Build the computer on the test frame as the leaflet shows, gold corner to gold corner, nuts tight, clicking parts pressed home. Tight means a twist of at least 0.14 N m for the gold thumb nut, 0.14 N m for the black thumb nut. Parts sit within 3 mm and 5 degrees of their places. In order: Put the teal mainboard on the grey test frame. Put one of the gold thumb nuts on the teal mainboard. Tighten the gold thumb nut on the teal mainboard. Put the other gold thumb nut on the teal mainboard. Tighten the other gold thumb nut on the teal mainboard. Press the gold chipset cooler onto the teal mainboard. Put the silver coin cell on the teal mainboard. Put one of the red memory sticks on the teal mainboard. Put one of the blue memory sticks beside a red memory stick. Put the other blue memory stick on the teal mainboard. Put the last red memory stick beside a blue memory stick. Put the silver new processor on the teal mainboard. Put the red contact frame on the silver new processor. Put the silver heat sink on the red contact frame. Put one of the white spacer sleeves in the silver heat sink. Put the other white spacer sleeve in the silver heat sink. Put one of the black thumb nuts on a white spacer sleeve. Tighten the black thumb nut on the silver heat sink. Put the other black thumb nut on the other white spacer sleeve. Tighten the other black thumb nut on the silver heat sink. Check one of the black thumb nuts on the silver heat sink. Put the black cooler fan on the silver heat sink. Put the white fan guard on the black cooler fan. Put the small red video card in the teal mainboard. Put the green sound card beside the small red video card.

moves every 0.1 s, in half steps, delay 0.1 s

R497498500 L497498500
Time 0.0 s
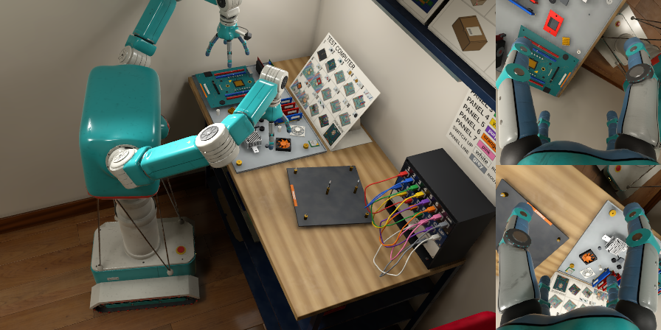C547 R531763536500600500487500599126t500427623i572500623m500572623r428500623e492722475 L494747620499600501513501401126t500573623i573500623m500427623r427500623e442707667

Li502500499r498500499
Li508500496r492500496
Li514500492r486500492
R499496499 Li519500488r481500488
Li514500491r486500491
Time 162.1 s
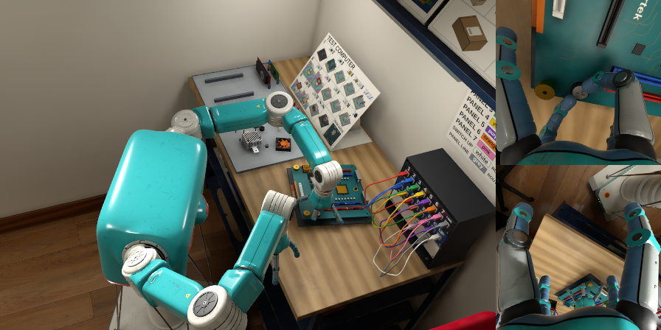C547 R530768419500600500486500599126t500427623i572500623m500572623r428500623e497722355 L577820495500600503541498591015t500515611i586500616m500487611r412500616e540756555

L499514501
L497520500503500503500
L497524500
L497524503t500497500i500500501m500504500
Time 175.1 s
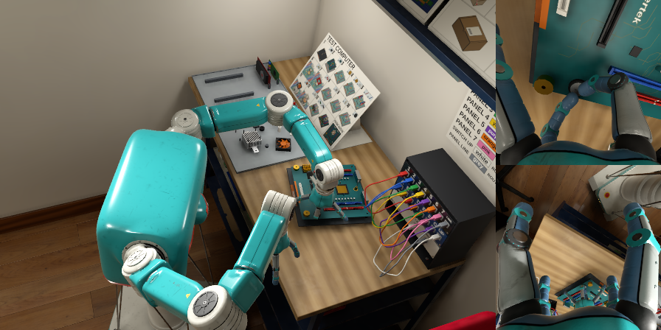C547 R530768419500600500486500599126t500427623i572500623m500572623r428500623e497722355 L577819495500600501535499594004t500509611i597500608m500491612r404500609e540755555

L497498500
L497502500t500496497i498500502m500506496r501500501
L499506501t500491493i496500504m500513489r503500503
L499510501t500490492i495500504m500514488r505500505
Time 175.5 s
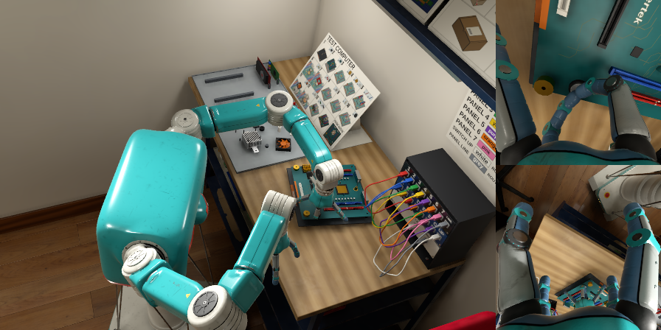C547 R530768419500600500486500599126t500427623i572500623m500572623r428500623e497722355 L577819495500600501535499594000t500505611i596500609m500495611r404500609e540755555

L497510500t500495497i494500505m500508495r506500505
L497516500t500492494i495500504m500513490r507500505
L499520501t500488489i495500504m500519483r505500504
L499522501t500488490i495500504r503500502
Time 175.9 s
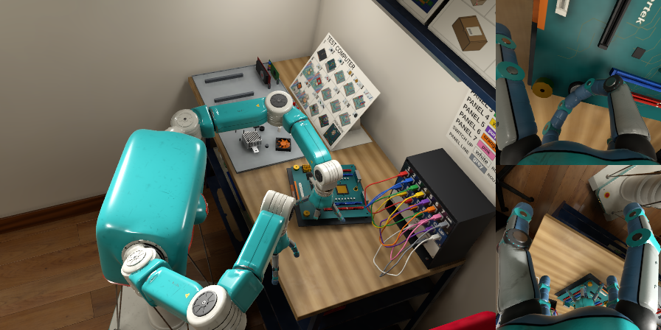C547 R530768419500600500486500599126t500427623i572500623m500572623r428500623e497722355 L577820495500600501535499594000t500504609i590500614m500496609r413500616e540756555

Lm500518484r501500501
L499514501
L499506501
L499496501
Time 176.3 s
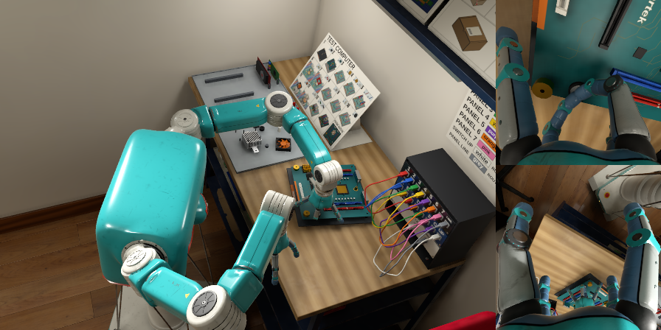C547 R530768419500600500486500599126t500427623i572500623m500572623r428500623e497722355 L577820495500600501535499594000t500504609i586500617m500496609r415500618e540756555

L499486501501500501500
L499482501
hold
hold
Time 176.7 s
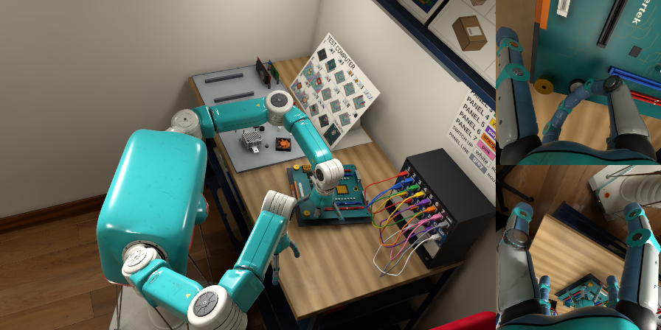C547 R530768419500600500486500599126t500427623i572500623m500572623r428500623e497722355 L577818495499600502535499594000t500503610i585500617m500496610r415500618e540755555

hold
Lm500518484
Lt500495494i502500498m500511490r497500498
Lt500508500i507500494m500496498r492500494
Lt500517501m500484501r493500495
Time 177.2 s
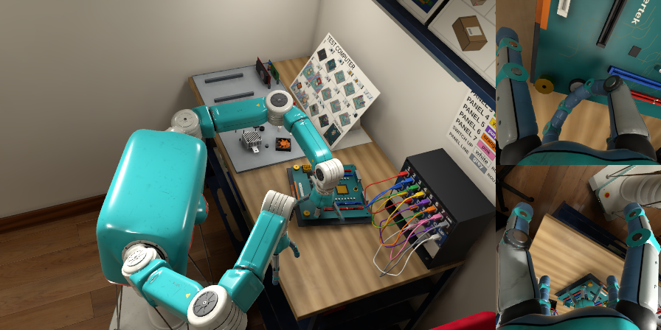C547 R530768419500600500486500599126t500427623i572500623m500572623r428500623e497722355 L577818495499600502535499594000t500504609i586500617m500496609r414500617e540755555

Lt500516502i509500493m500483502
Lm500487503r496500497
Li504500497r496500497
Lt500501500
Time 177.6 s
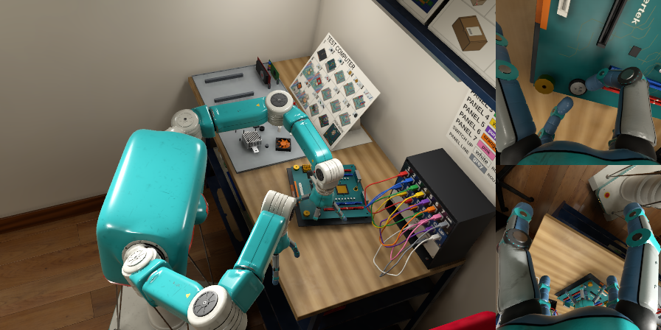C547 R530768419500600500486500599126t500427623i572500623m500572623r428500623e497722355 L577818495499600502535499594027t500521611i596500609m500481611r407500612e540755555

L497494500r497500497
L497486500t500499500m500501500
L500480500m500501500
L500484500
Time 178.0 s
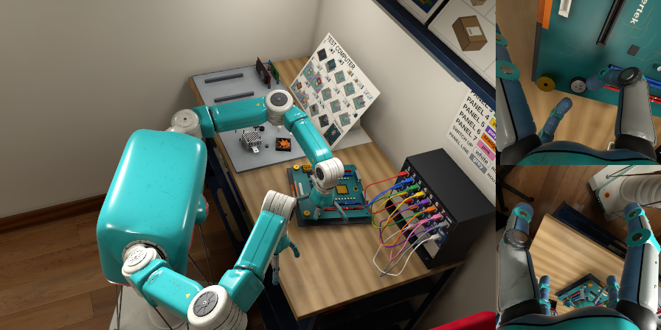C547 R530768419500600500486500599126t500427623i572500623m500572623r428500623e497722355 L577817495500600502535499594028t500521611i596500608m500480611r405500609e540754555

hold
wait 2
Lt500502502i499500501m500497502r501500501
Lt500513509i493500505m500487509r506500505
Lt500527513i485500510m500468514r515500510
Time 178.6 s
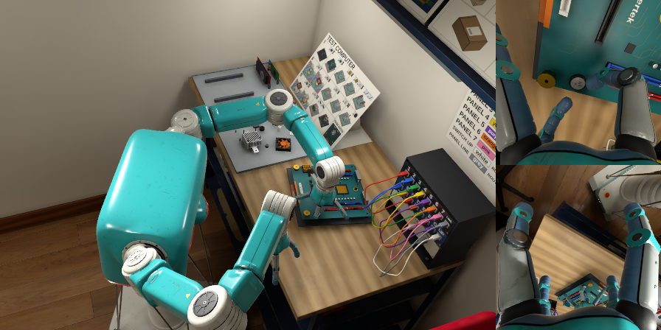C547 R530768419500600500486500599126t500427623i572500623m500572623r428500623e497722355 L577816495499600502535499594030t500522613i596500609m500479612r404500609e540754555

Lt500544510i480500512m500457510r520500513
Lt500537503i484500509m500462503r517500510
Lt500524498m500476498
hold
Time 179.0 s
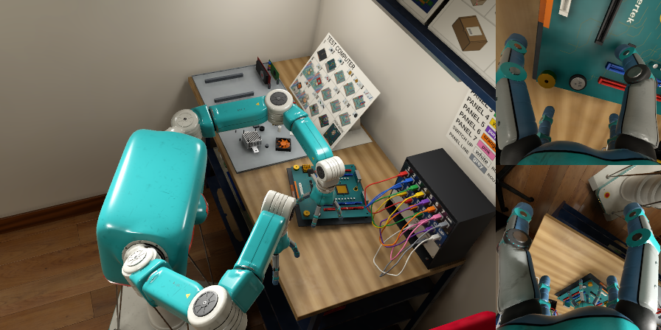C547 R530768419500600500486500599126t500427623i572500623m500572623r428500623e497722355 L577816495499600502535499594119t500567625i576500621m500434625r424500622e540754555

hold
hold
L497474500t500490500i491500500m500508499r509500500
L497450503t500487500i487500500m500511499r513500500
L494436517t500489500i488500500m500510500r511500500
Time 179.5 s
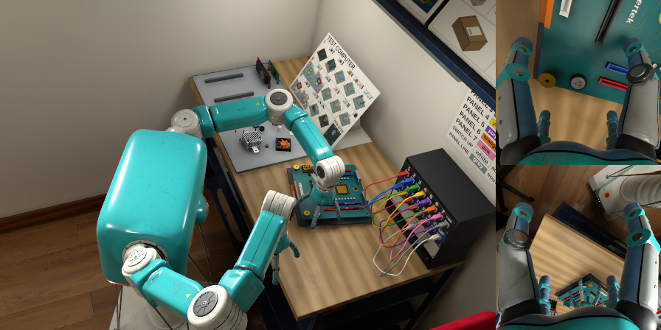C547 R531768419500600500486500599126t500427623i572500623m500572623r428500623e497722355 L577814495499600502535499594126t500570624i571500623m500430624r429500624e540753555

L493438538t500493500i489500500m500511500r510500500
L488460572t500495500i488500500m500512500r511500500
L484484602500502500500t500495500i488500500m500511500r511500500
L481496613t500495500i488500500m500511500r510500500
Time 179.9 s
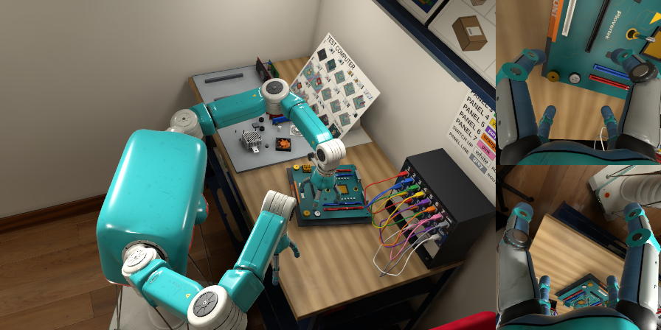C547 R530768419500600500486500599126t500427623i572500623m500572623r428500623e497722355 L576802504500600502535498594098t500557624i555500623m500445624r444500624e536747563

L479500615500502500500t500494500i488500500m500511500r511500500
L479500615t500493500i488500500m500511500r511500500
L481500616500502500500t500492500i488500500m500512500r511500500
L481500616t500491500i488500500m500512500r512500500e437492570
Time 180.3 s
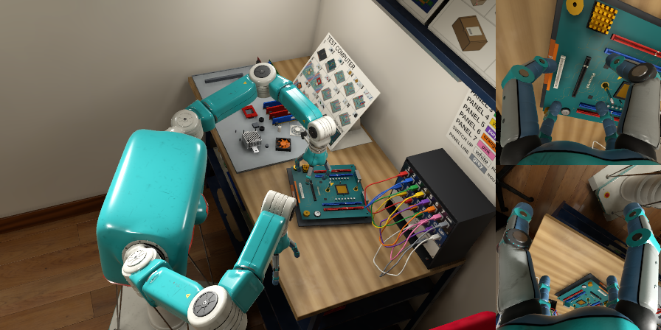C547 R530768419500600500486500599126t500427623i572500623m500572623r428500623e497722355 L572803529500600501536499593078t500550624i541500623m500458623r457500624e525747584

L481500616501502501500t500491500i488500500m500513500r513500500
L479500615t500488500i487500500m500513500r513500500
L479500615500502500500t500488500i489500500m500512500r513500500
L481500616500502500500t500487499i494500499m500506499r507500499
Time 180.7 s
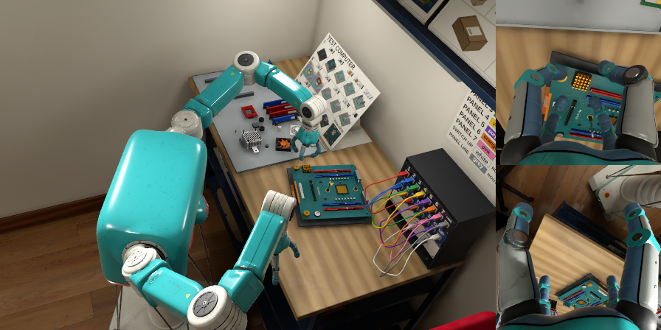C547 R530768419500600500486500599126t500427623i572500623m500572623r428500623e497722355 L567803554499600501538499593052t500538624i527500624m500472624r471500624e511746598

L481500616500502500500t500486499i496500499m500505499r506500499
L479500615500502500500t500496499i494500498m500506498r507500498
L479500615500502500500t500492496i484500493m500517493r517500493
L479500615t500497500i501500500m500501500r501500500
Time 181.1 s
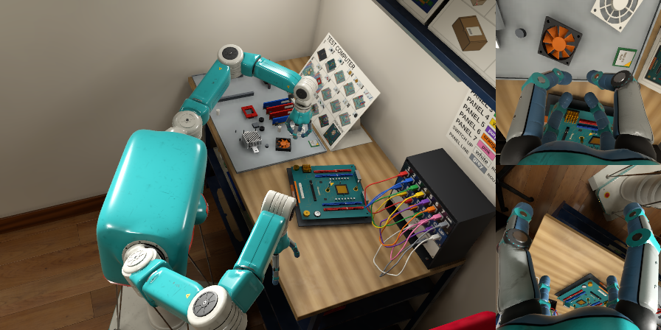C547 R530768419500600500486500599126t500427623i572500623m500572623r428500623e497722355 L563804580499600501539500592029t500523623i519500623m500481623r480500623e496746607

L481500616501502501500t500492497i493500496m500508496r508500496
L481500616t500502502i507500503m500492503r493500503
L481502613500502500500t500499500i498500500m500501500r501500500
L479510606t500493497i490500495m500510495r510500495
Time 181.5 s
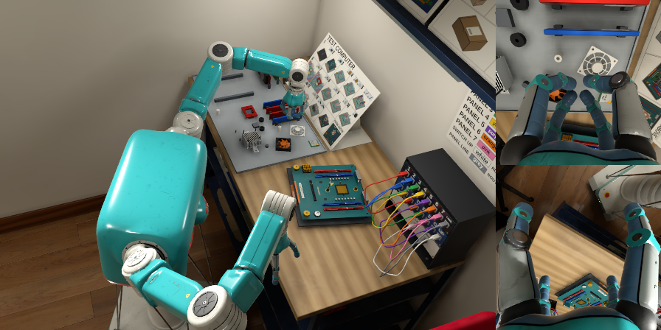C547 R530768419500600500486500599126t500427623i572500623m500572623r428500623e497722355 L559805606499600500540500591016t500517621i513500620m500488620r488500620e488747611

L482520592501502499500t500500501i501500501m500499501r499500501
L489532559i508500503m500492503r492500503
L494538525i510500505
L499524507
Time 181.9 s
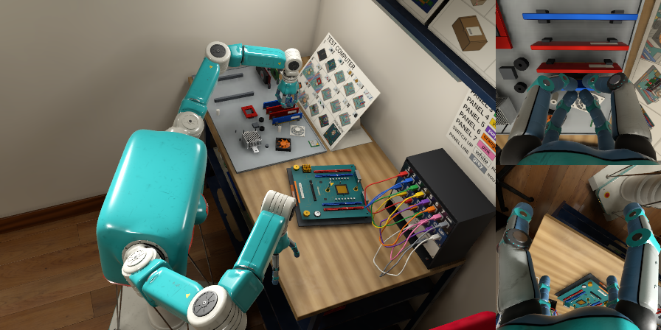C547 R530768419500600500486500599126t500427623i572500623m500572623r428500623e497722355 L555809625499600500542500591017t500517622i513500621m500487621r487500621e485748612

L499506501
Li501500500
hold
L499500499
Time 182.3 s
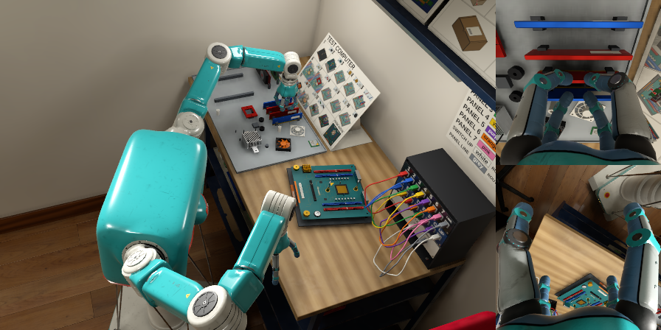C547 R530768419500600500486500599126t500427623i572500623m500572623r428500623e497722355 L555813626499600500542500591024t500519623i519500623m500481623r481500623e485749612

L500510500
L499520501
L497522500
L499518499
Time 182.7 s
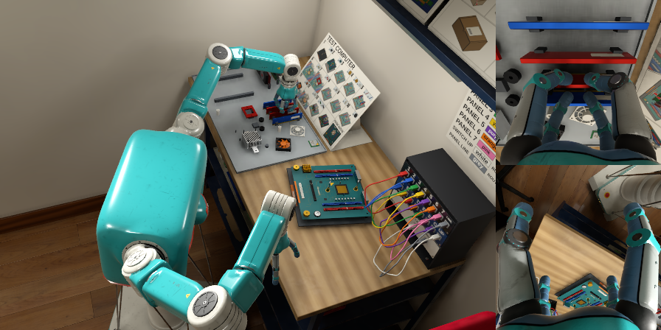C547 R530768419500600500486500599126t500427623i572500623m500572623r428500623e497722355 L555816626499600500541500591024t500519623i519500623m500481623r481500623e486749612

hold
L499500501
Lt500496500i496500500m500503500r503500500
Li495500500m500504500r504500500
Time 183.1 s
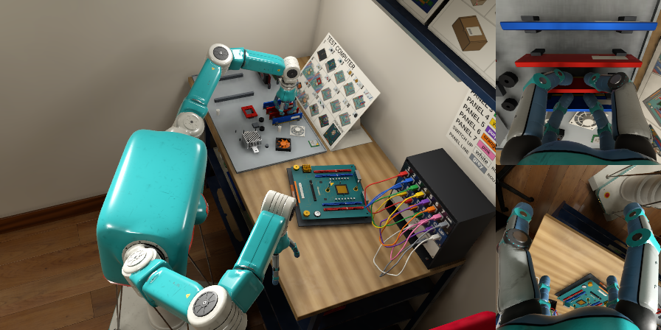C547 R530768419500600500486500599126t500427623i572500623m500572623r428500623e497722355 L555818626499600500542500591024t500519623i519500623m500481623r481500623e486750612

Lt500496500i495500500m500504500r504500500
Lt500496500i495500500m500504500r505500500
Lt500496500i495500500m500504500r505500500
Lt500496500i495500500m500505500r505500500
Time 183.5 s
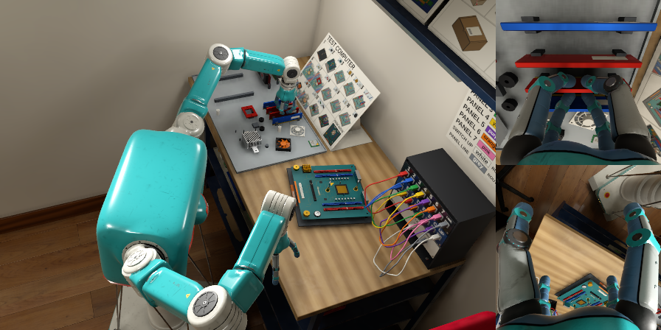C547 R530768419500600500486500599126t500427623i572500623m500572623r428500623e497722355 L555818626499600500542500591014t500513623i513500623m500485623r486500623e486750612

Lt500495500i494500500m500505500r500500499
Lt500497498i494500497m500505497r506500497
Lt500491494i485500490m500514491r516500491
Lt500485490i477500484m500523485r524500485
Lt500484490i476500483m500524484r525500484
